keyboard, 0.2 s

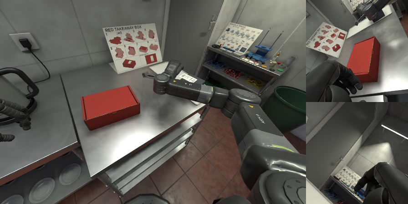R 147 341 606, 39 62 68, 29 -78 55, 16, tips 15 25 124, 15 68 126, 6 44 74, -10 40 66, -21 39 59. L -327 277 151, 7 99 12, -51 14 -85, 20, tips 15 -30 125, 21 -64 125, 4 -64 126, -13 -65 121, -27 -67 109. Base. Head -24 38. Camera 1280, 4 71 70, 100 -6 0

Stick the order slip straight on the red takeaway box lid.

R> d19 f28 i2 e9 x1
